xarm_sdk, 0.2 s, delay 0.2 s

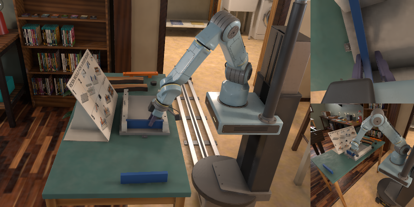R 522 274 847, 39 1 -92, 0 -100 0, 28. Base. Camera 598 1338 1555, -7 -87 -49, -100 6 5
arm.set_servo_cartesian([521.8, 273.8, 847.4, -179.8, -23.1, 0.2])
arm.set_gripper_position(326)
base.move(0.0, 0.0, 0.0)

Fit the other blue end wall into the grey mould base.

arm.set_servo_cartesian([515.9, 277.1, 859.4, -179.7, -23.1, 0.2])
arm.set_gripper_position(335)
base.move(0.0, -0.2, 0.0)
